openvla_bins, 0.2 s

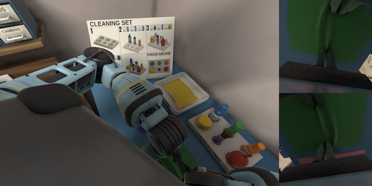R 116 310 379, -1 61 80, 89 -36 28, 8. L 66 226 445, 1 62 79, -90 35 -27, 9. Base. Head 36 52. Camera 483, 0 -62 -79

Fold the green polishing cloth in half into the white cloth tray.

127 128 128 126 130 128 12 128 129 128 128 126 128 12 128 128 128 128 128
